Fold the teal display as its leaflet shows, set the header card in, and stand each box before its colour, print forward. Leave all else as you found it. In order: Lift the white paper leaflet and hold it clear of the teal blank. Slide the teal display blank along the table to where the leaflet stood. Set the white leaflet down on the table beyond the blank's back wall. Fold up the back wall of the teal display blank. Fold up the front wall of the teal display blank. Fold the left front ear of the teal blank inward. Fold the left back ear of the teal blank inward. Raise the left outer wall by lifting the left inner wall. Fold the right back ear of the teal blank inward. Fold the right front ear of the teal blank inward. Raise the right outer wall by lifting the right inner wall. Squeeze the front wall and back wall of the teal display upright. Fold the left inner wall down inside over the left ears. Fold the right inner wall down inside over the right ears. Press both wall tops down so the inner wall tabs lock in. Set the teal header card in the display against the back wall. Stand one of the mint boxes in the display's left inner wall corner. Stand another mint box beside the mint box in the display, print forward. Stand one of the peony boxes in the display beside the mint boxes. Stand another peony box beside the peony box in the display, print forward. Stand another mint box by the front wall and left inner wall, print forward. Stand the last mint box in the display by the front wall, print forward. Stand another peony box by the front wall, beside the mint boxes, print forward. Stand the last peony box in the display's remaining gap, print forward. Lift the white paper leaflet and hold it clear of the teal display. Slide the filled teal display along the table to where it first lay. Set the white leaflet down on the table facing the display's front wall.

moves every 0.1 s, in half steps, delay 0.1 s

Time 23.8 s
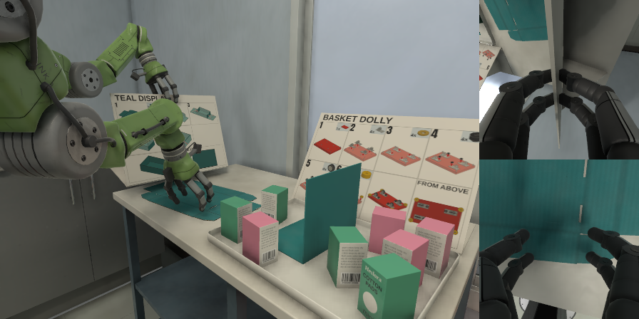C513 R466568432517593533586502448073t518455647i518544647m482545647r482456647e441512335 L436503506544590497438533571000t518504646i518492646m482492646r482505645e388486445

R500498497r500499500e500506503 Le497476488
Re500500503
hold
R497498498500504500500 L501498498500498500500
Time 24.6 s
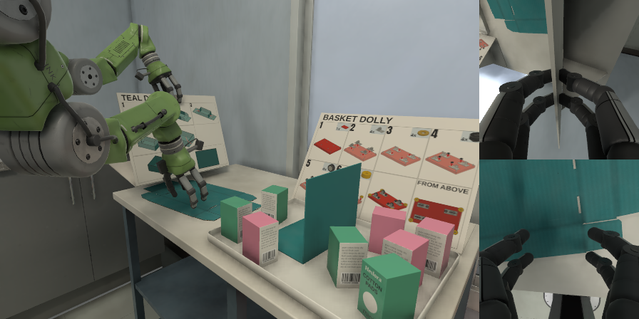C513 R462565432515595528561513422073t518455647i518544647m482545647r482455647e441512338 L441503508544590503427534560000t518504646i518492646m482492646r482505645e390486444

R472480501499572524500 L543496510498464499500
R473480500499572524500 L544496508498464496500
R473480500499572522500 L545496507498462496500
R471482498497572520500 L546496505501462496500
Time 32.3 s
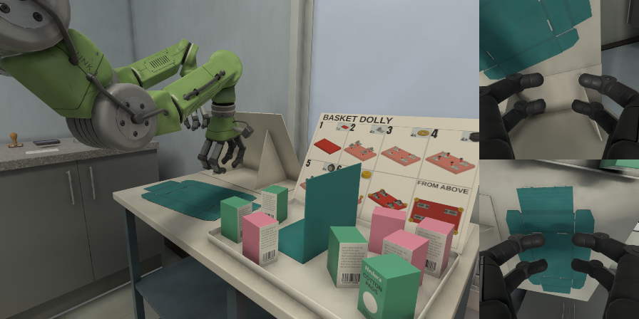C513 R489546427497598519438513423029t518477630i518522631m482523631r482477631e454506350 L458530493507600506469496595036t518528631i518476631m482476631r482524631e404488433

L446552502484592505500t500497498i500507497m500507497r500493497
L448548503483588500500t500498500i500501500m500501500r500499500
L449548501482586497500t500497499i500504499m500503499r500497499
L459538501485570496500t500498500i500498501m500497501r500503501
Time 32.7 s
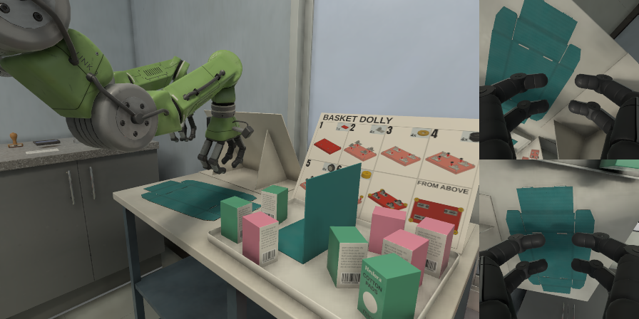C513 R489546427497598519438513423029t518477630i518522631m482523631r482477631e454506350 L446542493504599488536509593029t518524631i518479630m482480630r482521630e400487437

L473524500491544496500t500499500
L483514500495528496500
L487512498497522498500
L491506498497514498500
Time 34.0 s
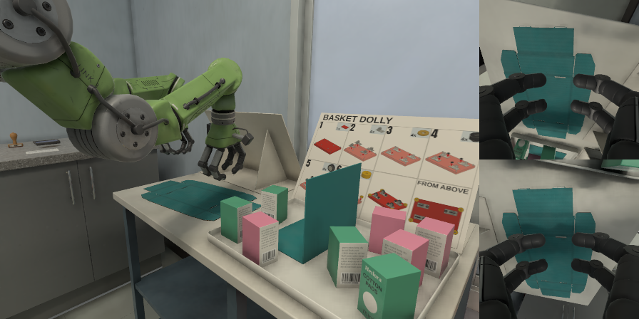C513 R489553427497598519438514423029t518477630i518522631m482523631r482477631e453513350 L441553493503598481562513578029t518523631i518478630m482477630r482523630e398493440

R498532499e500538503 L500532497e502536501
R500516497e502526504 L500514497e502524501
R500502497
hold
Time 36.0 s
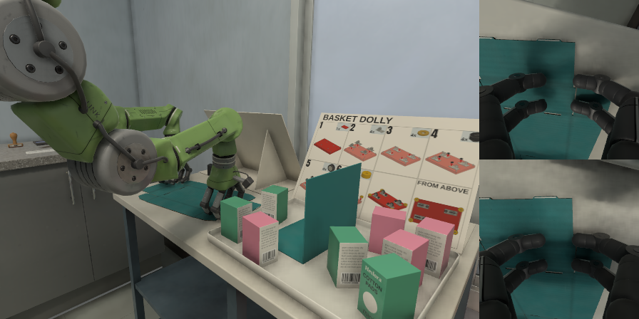C513 R488578429496598519444513418029t518477630i518523629m482523631r482477631e453522350 L437578490504598482556513582029t518523630i518478630m482477630r482523630e394508434

R498502503503486500500i500502503 L467502478497486500500
R498494499500490500500 L478494486
R501484496 L490484497
R498470496 L502470501500498500500
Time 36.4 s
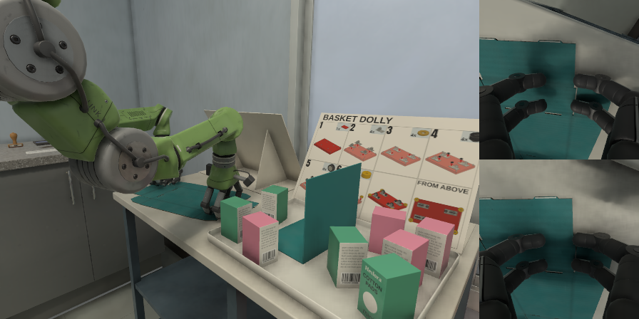C513 R487577429495598518451514414031t518477630i518524632m482523631r482477631e453521350 L431577486505598482550514586030t518524631i518478630m482477630r482523630e390509431

R488460499i500499499 L510458497t500499499
R467466500500500497500 L526466492500500503500
R448480503498500496500 L548482489501500506500
R428492506498500493500i500499499 L573492490502500507500
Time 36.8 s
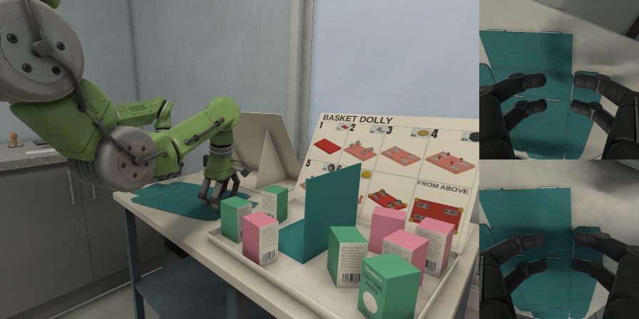C513 R483571429496598518451514414030t518477630i518524631m482523631r482477631e451521349 L435571486504598482549514586029t518523631i518478630m482477630r482523630e394507432

R413498509496500492500 L590496490504500508500
R406502509493500492500 L596498489506500509500
R406500509495500494500 L594500488507500508500
R415500506498500493500 L584498488505500506500
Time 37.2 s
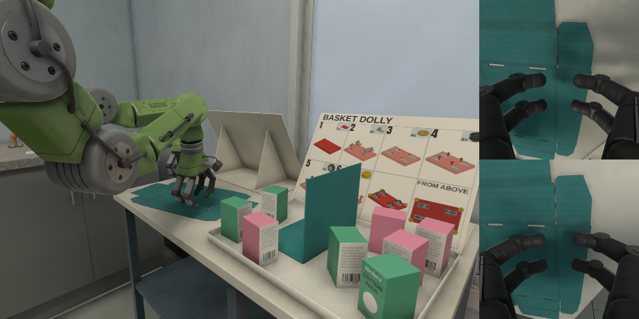C513 R464571431503599514452514413030t518477630i518523630m482523631r482477631e444522348 L455570484497599485548515587029t518523631i518478630m482477630r482523630e407502436

R429500504498500493500 L568496489504500505500
R449498501 L549496492503500502500
R469498502498500499500 L529498494
R486500499 L512498497
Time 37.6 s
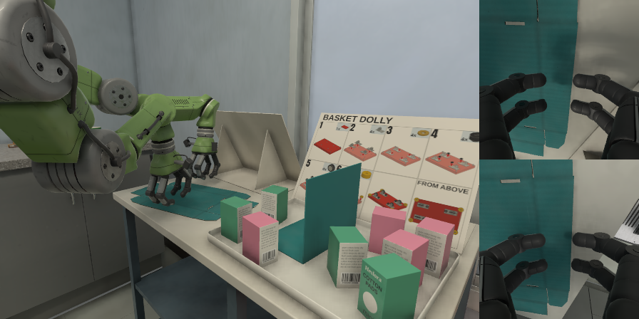C513 R450570432507599513452515413030t518477630i518523630m482523631r482477631e441522349 L468570483493599487547515587029t518523631i518478630m482477630r482523630e417497439

R496500499
hold
hold
hold
hold
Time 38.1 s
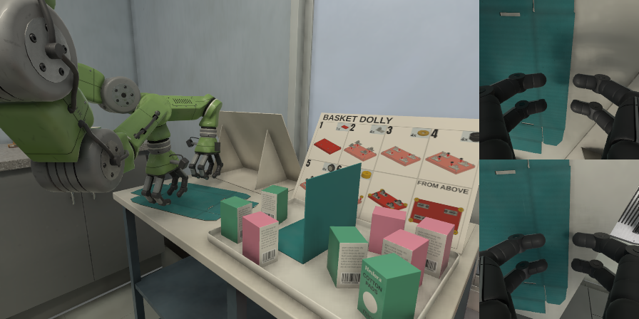C513 R449571433507599512452514413030t518477630i518523630m482523631r482477631e441522349 L469570483493599487547514587029t518523631i518478630m482477630r482523630e417497439

R501512498 L502514497502500501500
R502524497 L504528495502502501500
R502530497 L502532497
R501530498 L501530498
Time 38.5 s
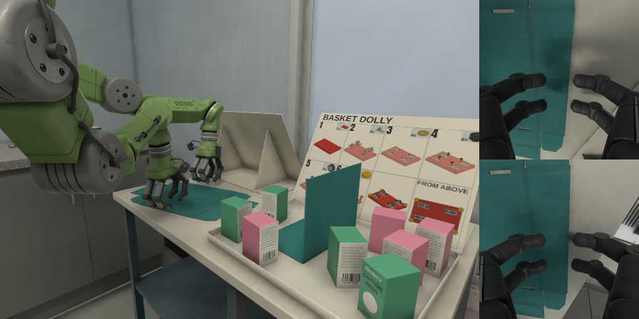C513 R450575432507599512452514413030t518477630i518523630m482523631r482477631e441522348 L470575482493599488548514586029t518523631i518478630m482477630r482523630e418498439

R498526499 L500524497
R500518497 L498518496
R500508497
hold
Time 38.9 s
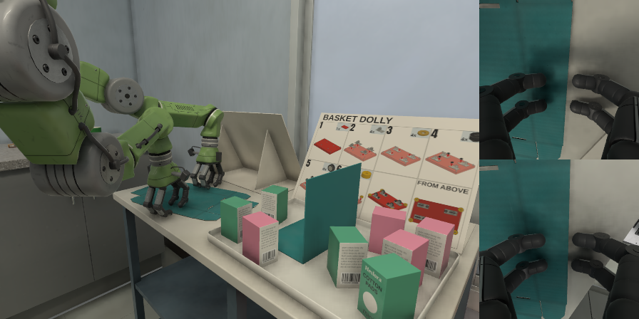C513 R450579433507599513452514413029t518477630i518523630m482522630r482477631e441523348 L470579483493599488548513587028t518522630i518478630m482477630r482522629e419498440

Lt500501501
Ri500501501 Lt500502501r500501501
Rm500501501 Lr500501502
R503502502 L494502491t500502502
R507500508i500501502 L492500487
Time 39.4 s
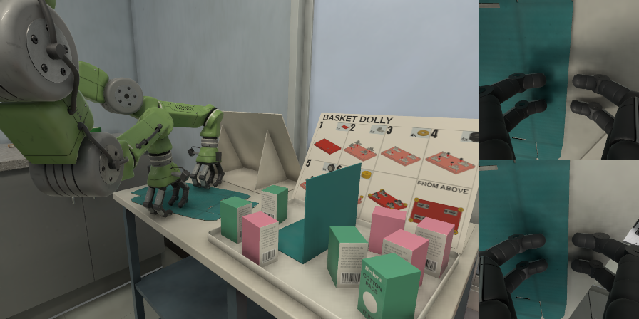C513 R450579433507599512452514413029t518477630i518523630m482523630r482477631e441523348 L470579482493599489548513587029t518523630i518478630m482477630r482523630e418498439

R507500510m500501502 L489500484r500501502
R506498509499500502500 L489502484500500500500
R504496505496500502500m500501501 L492500487503500500500
R500492503493500502500 L494498491505500496500
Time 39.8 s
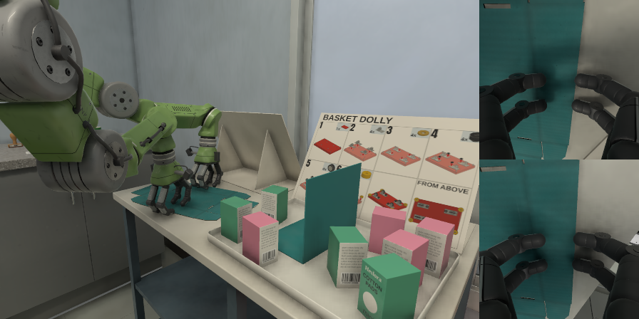C513 R451578435506599510452512413031t518477630i518525632m482525632r482477631e441522351 L469578480494599490548511587032t518526632i518478630m482477630r482526632e416501436

R502488504488500506500 L494496491510500493500
R504486505484500511500i500497499m500498499 L494492491516500492500t500497499r500497499
R504486505482500511500m500497499 L493492490520500490500t500496498
R502490504483500510500i500495498m500495498 L496496489518500489500t500495498r500496498
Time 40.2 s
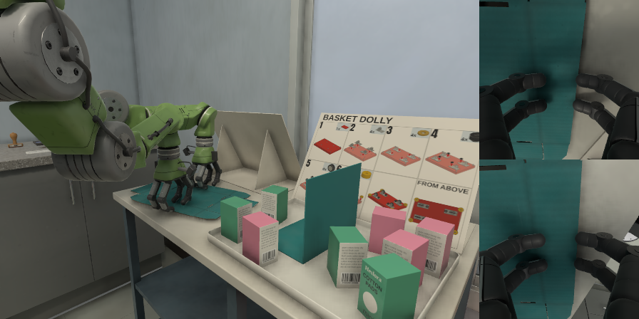C513 R451577435499600499452498412033t518477630i518527633m482527632r482477631e443519359 L469577480501600502549498587033t519526632i518478630m482477630r482526633e409508429

R502492504489500504500 L497498490509500494500r500495497
R502492504497500500500i500493497m500493497 L496498492t500494497
R505486506511500496500i500492496 L494492491491500506500t500494497r500494497
R507480508520500490500i500491496m500492496 L492486487482500511500t500493496
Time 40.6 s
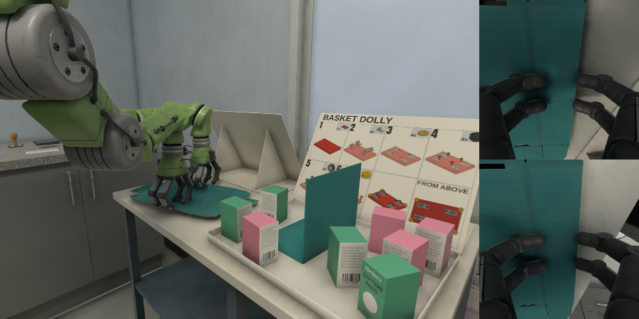C513 R451576435498600496452496413034t518477630i518528633m482528633r482477631e444518361 L468576480502600504549496587033t519526632i518478630m482477630r482526632e408508428

R506472512518500489500i500490496m500490496 L493480482482500511500t500492496
R506472512513500492500i500489495m500488495 L493482480487500508500t500491496r500491496
R502484504512500494500i500487494 L499492492491500506500t500493497i500501500m500501500r500494497
R490504483508500496500i500497499m500497499 L508496513492500504500t500501500i500499500m500500501r500499500
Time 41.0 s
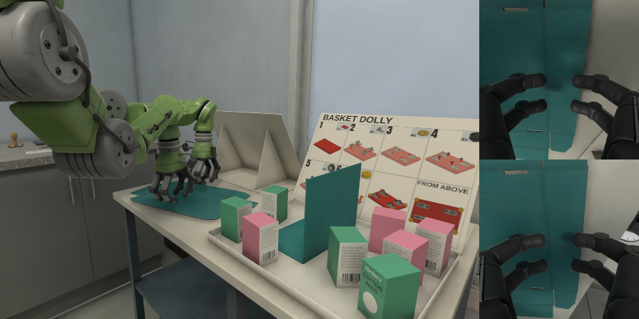C513 R452572437504600507452508413025t518477630i518519628m482519628r482477631e442519356 L468573478496600494549507587026t519519629i518478630m482477630r482520629e412504432

R484508471508500496500i500503502m500503502 L514502525491500506500r500503501
R484508468508500496500i500505503m500505502 L516506529492500504500t500503501i500499500r500502501
R488504479 L511502518
Rm500502501 L502498504500500500500
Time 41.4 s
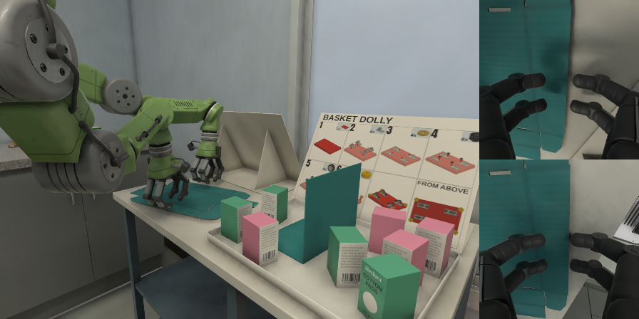C513 R449573432506599512452514413028t518478630i518522630m482522630r482477631e441522348 L471574483493599488548514586030t519523630i518477630m482477631r482522630e418497440

Ri500501500 Lm500500499
R500500497
R500500497
hold
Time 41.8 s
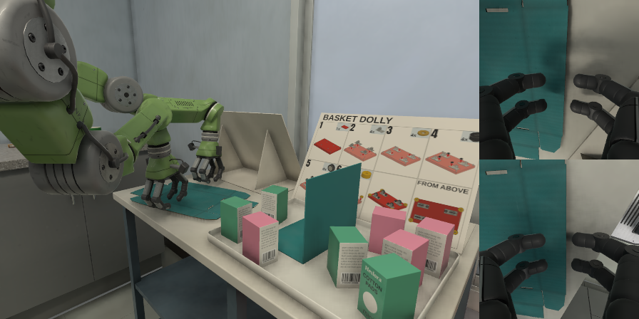C513 R449573432506599512452514413029t518477630i518523631m482523631r482477631e441522348 L471574483493599488548514586031t519523630i518477630m482477630r482522630e418497440

hold
R500500497
R500500497
R500500497
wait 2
R502498501 L496498492500498500500
R503500502501500498500 L493498490
R502514501 L494512491500498500500
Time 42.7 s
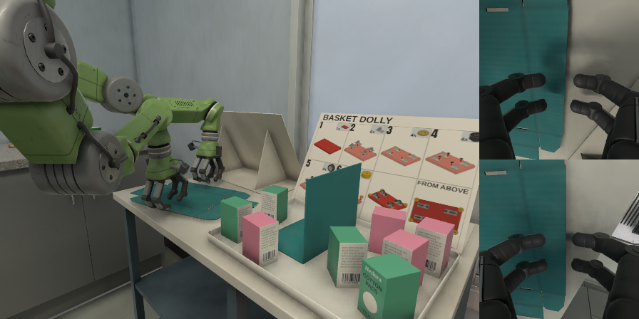C513 R450574432506599512452514413029t518477630i518523631m482523631r482477631e441522348 L470574483493599488548514587031t519523630i518477630m482477630r482522630e417498439

R500526500 L498524496
R500524500 L500524497
R500518500 L500516500
L500510497
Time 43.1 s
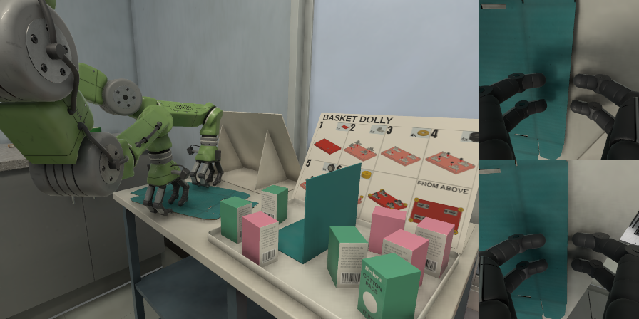C513 R450579432507599512452514413029t518477630i518523631m482523631r482477631e441523348 L470578482493599488547514587031t519523630i518477630m482477630r482522630e418499439

R501504496 L498502496500500500500r500501501
Lt500500501
Ri500501501m500501501
Lt500500501r500501501
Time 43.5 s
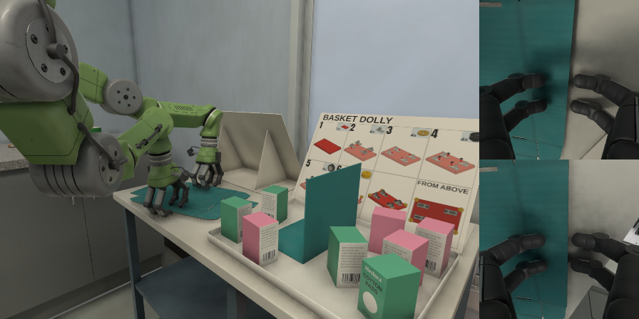C513 R450579432507599512452514413029t518477630i518522630m482522630r482477631e441523348 L470579482493599488547514587030t519523630i518477630m482477630r482522630e418499439

R503502502i500502501m500502501 L495500494
R507500508 L492500487
R507500510i500502501 L490500483t500501501r500501501
R506500512m500501501 L489500482r500501501
R506496509497500500500i500500501 L491498486501500498500
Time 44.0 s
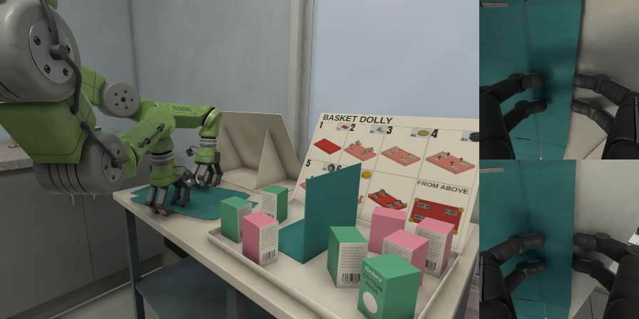C513 R451579434507599512452514413031t518477630i518525630m482525630r482477631e441522350 L469578480494599488547513587032t519524631i518477630m482477630r482524631e416501437

R504492505495500504500i500498501m500498501 L494496488505500496500t500498500
R504488505490500507500i500497500m500496500 L496494489512500494500t500496499r500497499
R504486505483500510500i500495500 L494494488517500490500r500496499
R504488505480500510500i500494499m500494499 L494496488520500490500t499495498r500495498
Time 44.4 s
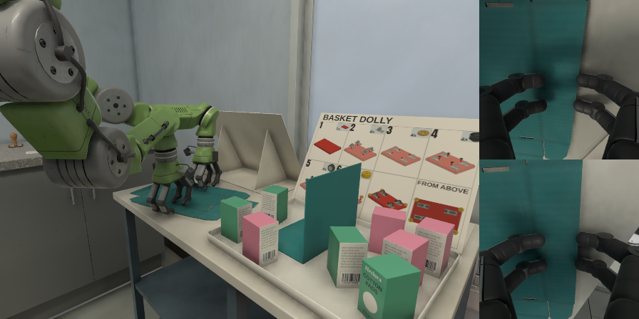C513 R451578435502600505452505413034t518477630i518527632m482528632r482477631e443520356 L468577479498600496548505588034t519526632i518477630m482477630r482527632e410506431

R502490507483500510500i500493498m500493498 L494498491519500492500t499494497
R504492505491500506500i500492497m500492497 L496498492511500496500t500493497r500494498
R504492505m500491497 L497498490501500498500r500494498
R505486506509500494500i500491496m500491496 L496492489489500504500t500493497r500493498
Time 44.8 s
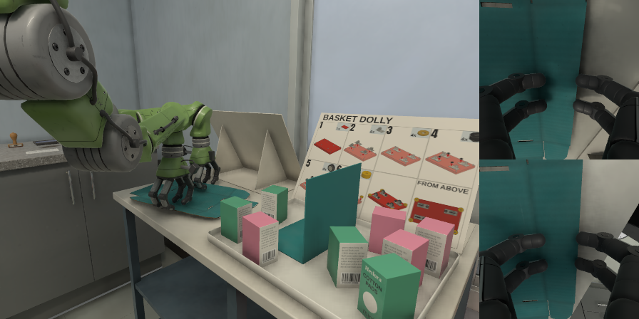C513 R451577435497600494452493413034t518477630i518527633m482527633r482477631e444517362 L468576479503600507548493588033t518526632i518477630m482477630r482526632e407510426

R506478509520500490500i500490496m500490496 L494486485480500510500t500492496
R506474512520500490500m500489496 L492482481482500511500r500492497
R506474512513500492500i500489495m500488495 L492482481487500508500t500491496
R500486500510500493500i500488495 L498494493488500506500r500492497
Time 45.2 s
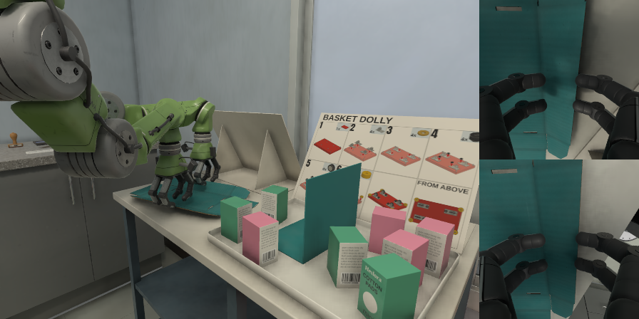C513 R452573436502600504452505413033t518477630i518527632m482527632r482477631e443519357 L468572478498600497548504588032t518525631i518477630m482477630r482525631e410505430

R492502487509500494500m500488495 L506506509488500506500t500492496r500493498
R486508475509500494500 L513512522491500506500
R484508471508500496500m500495498 L515508526494500505500t500497498r500497500
R488504479i500499500m500499500 L509502514t500499500r500500501
